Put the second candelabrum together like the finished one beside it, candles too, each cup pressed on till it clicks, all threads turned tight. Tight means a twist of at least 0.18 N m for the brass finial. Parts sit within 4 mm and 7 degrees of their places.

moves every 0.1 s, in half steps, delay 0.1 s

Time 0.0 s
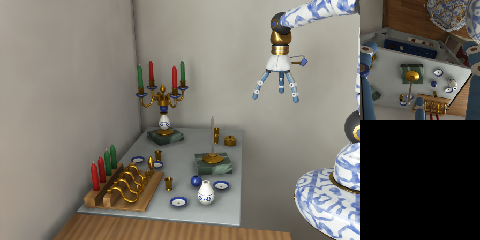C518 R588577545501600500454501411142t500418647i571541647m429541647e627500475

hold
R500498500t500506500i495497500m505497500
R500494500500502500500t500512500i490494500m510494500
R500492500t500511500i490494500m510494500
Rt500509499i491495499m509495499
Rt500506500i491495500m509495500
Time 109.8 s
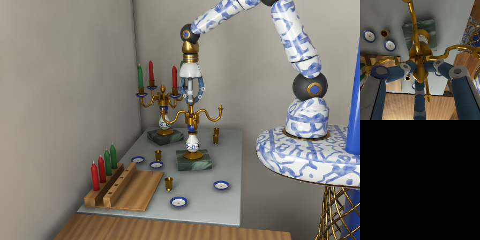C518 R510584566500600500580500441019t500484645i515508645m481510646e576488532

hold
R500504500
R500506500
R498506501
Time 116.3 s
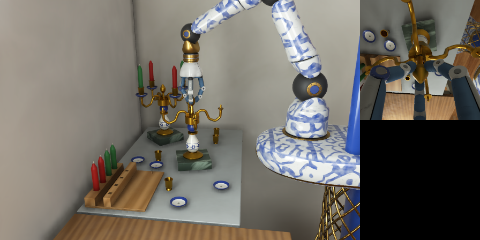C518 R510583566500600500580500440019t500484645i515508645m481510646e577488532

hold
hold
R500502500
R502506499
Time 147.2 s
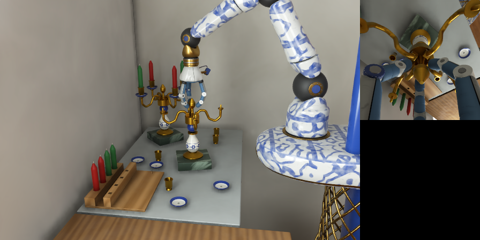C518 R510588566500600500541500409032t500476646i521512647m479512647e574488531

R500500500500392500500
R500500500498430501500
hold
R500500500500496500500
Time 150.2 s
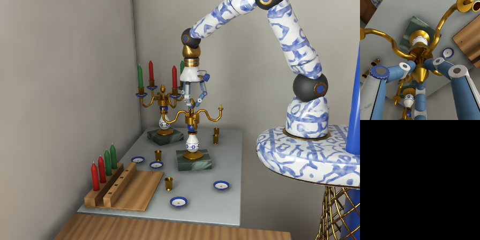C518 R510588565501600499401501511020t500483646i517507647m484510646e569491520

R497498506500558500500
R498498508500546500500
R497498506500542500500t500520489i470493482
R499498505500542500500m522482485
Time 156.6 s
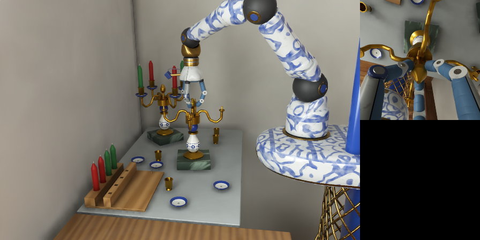C518 R510586566500600500542500591025t500480647i515510646m479510647e560500505

R502434496t500492500i508505500m494504500
R505436488500496500500t500487501i513507501m491507500
R517456462500480500500t500484501i517508501m488509500e543476482
R529480434500462500500t500485500i516508500m488508499e561472474
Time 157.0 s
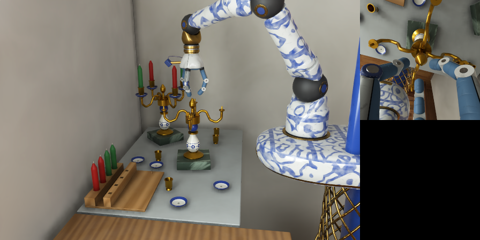C518 R511573562500600500537500593049t500467647i527516647m471516647e567495504

R536506419500440500500e577466481
R538524418500424500500
R537538421499418498500
R535546422499416498500
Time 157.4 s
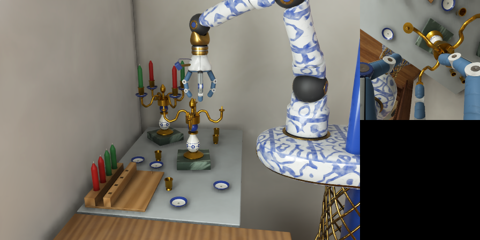C518 R519577545500600500488500599069t500457647i537522646m463521646e583488502

R533550425500416500500
R531554431500416500500
R531560433500414500500
R529564434500414500500
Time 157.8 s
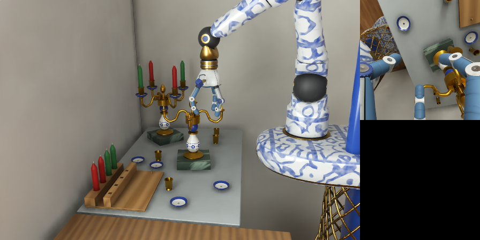C518 R525589530500600500432500574070t500457647i537522646m462521646e591485507

R527566440500416500500
R526570445500416500500
R524574449498416501500
R521578453498416501500
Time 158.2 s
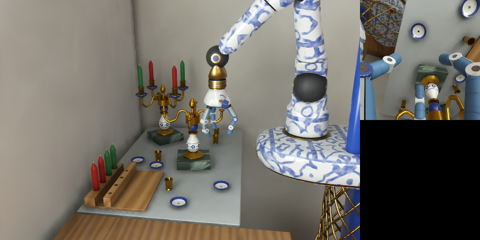C518 R531604518500600501402500521070t500457647i537522646m462521646e589486506

R517582462498416501500e452522470
R514588469500416500500
R510594481500418500500
R504596491498426501500
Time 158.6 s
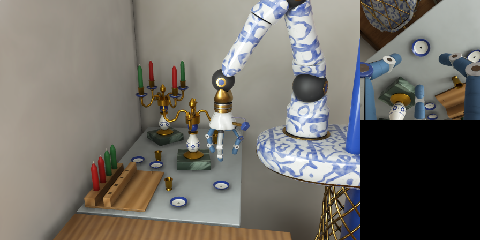C518 R534623511500600501408501462070t500457647i537522646m462521646e576492501

R499584503498450501500
R496566509498474501500
R496536509
hold
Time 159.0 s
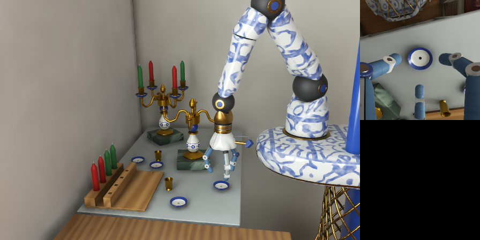C518 R533637512500600500420500441070t500457647i537522646m462521646e562499504

hold
R500498500500500500500
hold
R500504500
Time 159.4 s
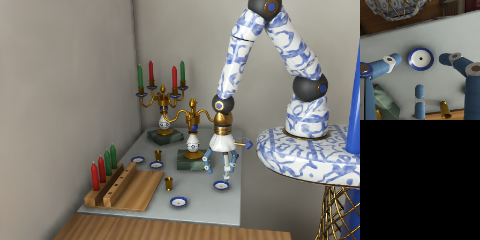C518 R533637513500600500420500440070t500457647i537522646m462521646e562499504

R501528497
R501552495501498502500
R501556497
R500542500
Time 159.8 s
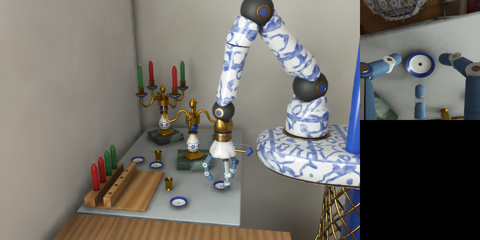C518 R533646512500600501420500440070t500457647i537522646m462521646e554504506

R500522500
hold
hold
R500498500t500503500i498499501m502499501
R500496500t500505500i496498501m504498501
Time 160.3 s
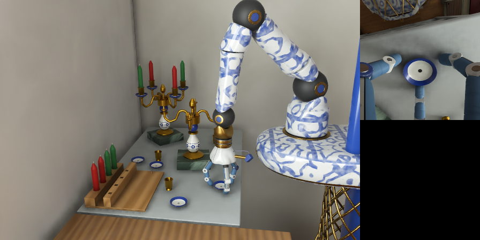C518 R533649512500600500420500440070t500457647i537521646m462521646e551506508

R500496500500498500500t500505500m504498500
Rt500505500i496497500m505498500
Rt500505500i495497500m505498500
Rt500505500i495497500m505498500
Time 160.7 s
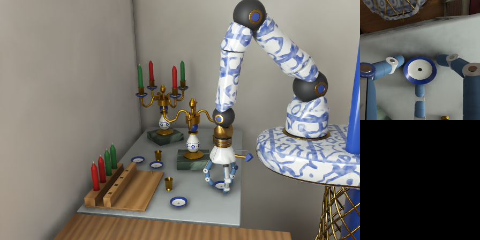C518 R533648512500600500421500439059t500463647i533519647m467519647e552506508

Rt500505500i495497500m505497500
Rt500502499i498499499m503498499
Rt500505498i493496497m507496497
Rt500509497i488493496m512493496
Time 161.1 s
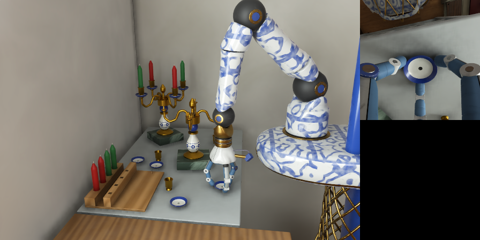C518 R533648512500600500421500439054t500466647i530518647m469518647e552506508

Rt500511497i487492496m513492496
R502496499t500510497
R502478496m513493496
R500456493
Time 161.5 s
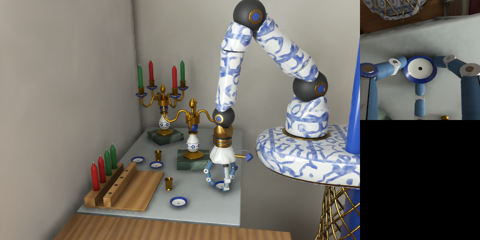C518 R534647512500600500421500439052t500467646i529517646m470517646e554504507

R492428498
R481404504502502499500
R473386513
R467378524e589452501
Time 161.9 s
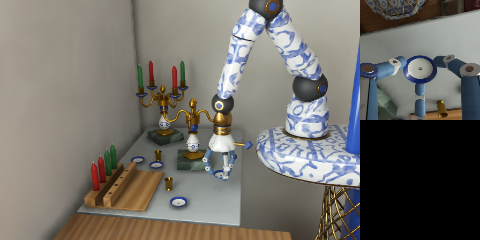C518 R531631512500600501420500440051t500467646i529517646m470517646e570494502

R463376531502502499500
R460376535504502500500
R458378539504502500500
R455380542504502500500
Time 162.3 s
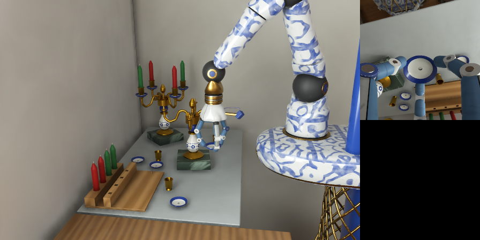C518 R524605518500600502420501441051t500467646i529517646m470517646e584486509

R450382545
R448384546503502498500
R446394550
R446408550503502501500
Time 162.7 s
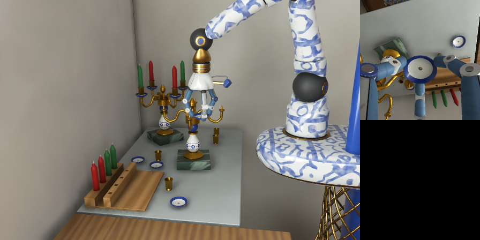C518 R514581527500600504419502442051t500467646i529517646m470517646e587485514

R455444542e471510489
R467476531
R481496516
hold
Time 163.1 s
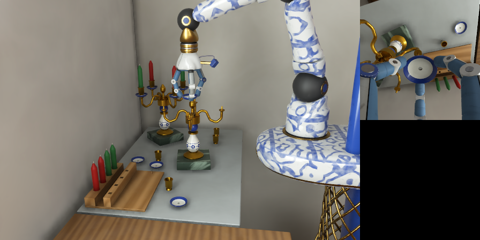C518 R506571535500600504418503442051t500467646i529517646m470517646e582486512

hold
hold
R503520501504500500500
R506542503506500499500
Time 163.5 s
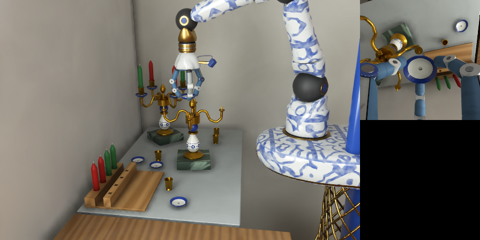C518 R506571536500600505418503442051t500467646i529517646m470517646e581487512

R506552503
R503550505
R502540503
R501528502
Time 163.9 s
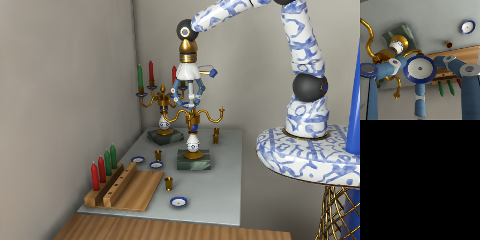C518 R507582536501600507418505442051t500467646i529517646m470517646e578488510

R500518500
R500514500
R500512500
R500510500
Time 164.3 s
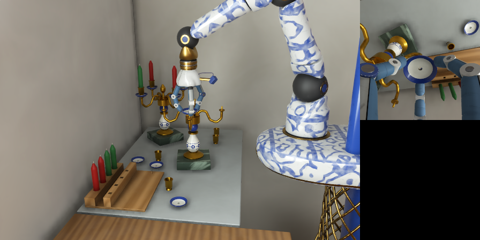C518 R507586536501600507418505442051t500467646i529517646m470517646e577489510

hold
hold
hold
R501502502
hold
